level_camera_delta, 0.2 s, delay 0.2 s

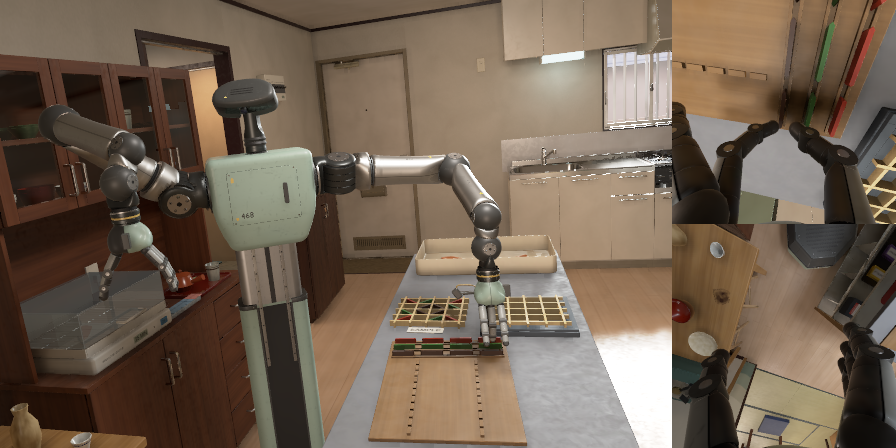R -473 331 1135, 0 100 0, 97 0 23, 126, tips 0 -75 145, 23 74 147, 0 74 147, -23 74 147. L 349 617 1338, -2 99 -11, 16 11 98, 11, tips 0 15 145, 23 -103 129, 0 -13 147, -23 -102 129. Base. Camera 687, -2 20 98, 99 11 0

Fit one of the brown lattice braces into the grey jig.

R500500500500500500500 L494510495499505500501t500500500i500500500m500500500r500500500 B500500500
